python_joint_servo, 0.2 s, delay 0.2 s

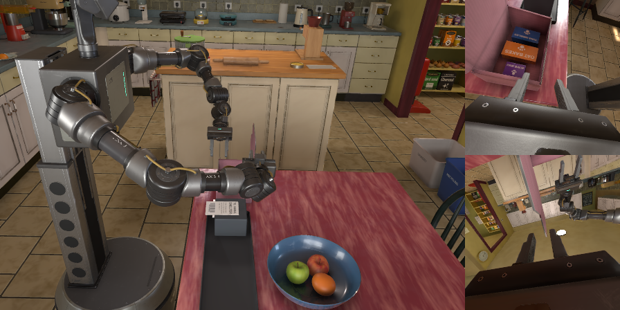R joints 64 31 -68 60 -38 58 45, 640 -111 232, -1 100 0, -100 -1 4, 29. L joints 87 43 -122 103 -16 16 -119, 493 136 93, 0 -74 -67, -100 0 1, 51. Torso joints 714. Base. Camera 553 -1214 832, 0 88 -48, 100 2 3
right.servo_j([1.112, 0.549, -1.184, 1.050, -0.658, 1.014, 0.782])
right.gripper.move(0.029)
left.servo_j([1.523, 0.751, -2.130, 1.803, -0.283, 0.285, -2.075])
left.gripper.move(0.051)
torso.move(0.714)
base.move(0.000, 0.000, 0.000)

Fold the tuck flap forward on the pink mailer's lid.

right.servo_j([1.097, 0.494, -1.156, 1.070, -0.645, 0.937, 0.798])
right.gripper.move(0.024)
left.servo_j([1.435, 0.658, -2.110, 1.748, -0.246, 0.217, -2.068])
left.gripper.move(0.024)
